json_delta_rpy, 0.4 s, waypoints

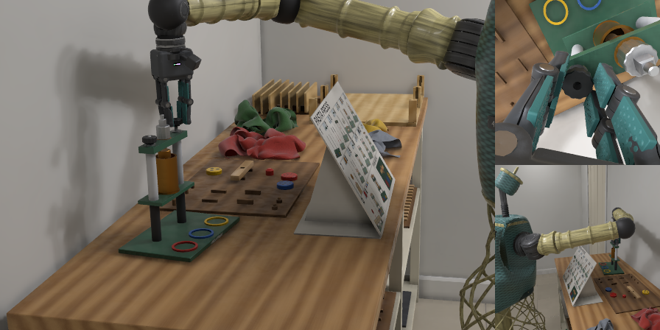R 749 -413 260, 0 1 -100, 100 5 0, 28. Base. Camera 1359 1244 643, -41 -87 -27, -90 44 -4

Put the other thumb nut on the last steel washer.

{"arm": {"position": {"x": 0.0, "y": 0.5, "z": -6.8}, "rotation": {"roll": 0.0, "pitch": 0.1, "yaw": -15.1}, "grip": 0.16}, "base": {"forward": 0.1, "left": 0.0, "turn_left": 0.0}}
